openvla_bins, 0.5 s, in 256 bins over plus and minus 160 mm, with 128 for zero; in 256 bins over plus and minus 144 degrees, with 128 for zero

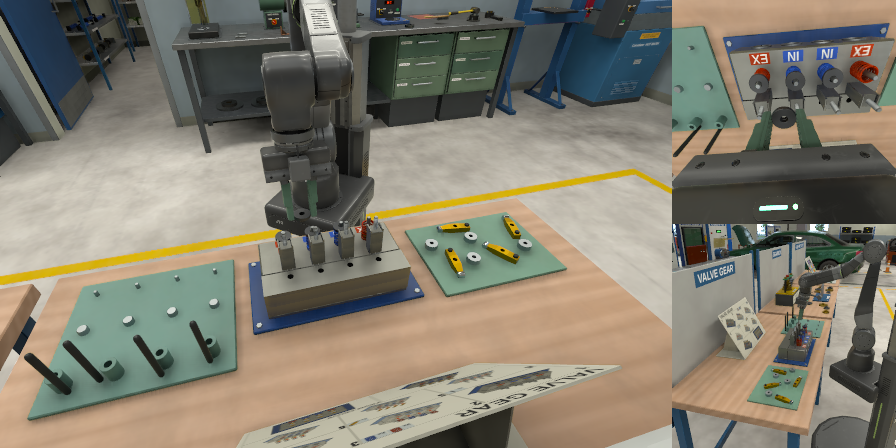R -63 -24 620, 5 85 52, 96 -17 20, 31. Base. Camera 561, -1 -78 -63

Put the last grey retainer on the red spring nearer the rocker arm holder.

213 111 165 128 128 128 57 128 128 128
